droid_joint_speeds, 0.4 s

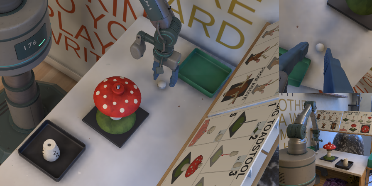R joints -22 55 94 0 31 -80, 572 221 56, 0 0 -100, -98 -21 0, 50. Torso joints 318. Camera 997 -574 1317, -29 46 -84, 77 63 8

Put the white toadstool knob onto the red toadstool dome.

[0.00, 0.18, -0.09, 0.00, -0.09, 0.00, 0.44, 0.000]
